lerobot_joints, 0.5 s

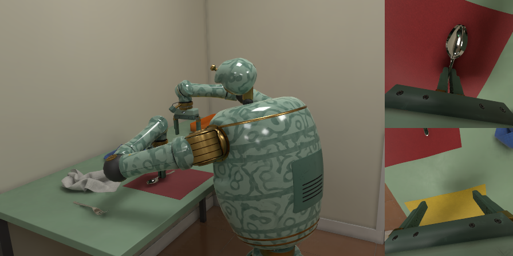R joints 118 20 -90 80 143 -120 -5, 569 -87 129, -1 -1 -100, 96 29 -1, 110. L joints 84 37 -66 116 132 -137 53, 465 154 17, -1 1 -100, 96 29 -1, 6. Torso joints 203. Base. Camera -639 934 548, 73 -64 -24, -67 -75 -5
{"right_j1.pos": 118.1, "right_j2.pos": 19.8, "right_j3.pos": -90.3, "right_j4.pos": 80.3, "right_j5.pos": 142.5, "right_j6.pos": -120.0, "right_j7.pos": -4.8, "right_grip.pos": 100, "left_j1.pos": 83.6, "left_j2.pos": 37.4, "left_j3.pos": -65.7, "left_j4.pos": 116.2, "left_j5.pos": 131.9, "left_j6.pos": -137.3, "left_j7.pos": 52.7, "left_grip.pos": 6, "t1.pos": 203.0, "forward.pos": 0.0, "left.pos": 0.0, "turn_left.pos": 0.0}

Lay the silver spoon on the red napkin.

{"right_j1.pos": 118.1, "right_j2.pos": 19.8, "right_j3.pos": -90.3, "right_j4.pos": 80.2, "right_j5.pos": 142.5, "right_j6.pos": -120.0, "right_j7.pos": -4.8, "right_grip.pos": 100, "left_j1.pos": 83.5, "left_j2.pos": 37.4, "left_j3.pos": -65.7, "left_j4.pos": 116.1, "left_j5.pos": 131.8, "left_j6.pos": -137.2, "left_j7.pos": 52.6, "left_grip.pos": 28, "t1.pos": 202.9, "forward.pos": 0.0, "left.pos": 0.0, "turn_left.pos": 0.0}
